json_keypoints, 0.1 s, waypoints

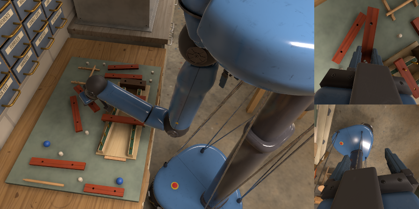R 195 -223 97, 0 0 -100, -7 -100 0, 94. L 476 400 108, 50 4 -86, 7 -100 0, 29. Base. Camera -205 588 930, 47 -40 -79, -61 -79 4
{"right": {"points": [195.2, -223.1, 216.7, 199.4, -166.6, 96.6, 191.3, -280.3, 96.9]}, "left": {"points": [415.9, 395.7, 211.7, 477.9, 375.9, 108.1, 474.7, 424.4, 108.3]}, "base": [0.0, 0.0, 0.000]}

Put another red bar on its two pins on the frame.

{"right": {"points": [195.3, -223.5, 216.8, 199.5, -166.9, 96.7, 191.4, -280.6, 97.0]}, "left": {"points": [364.3, 326.0, 219.7, 424.2, 338.1, 115.9, 416.9, 357.1, 115.9]}, "base": [0.1, 0.0, 0.001]}
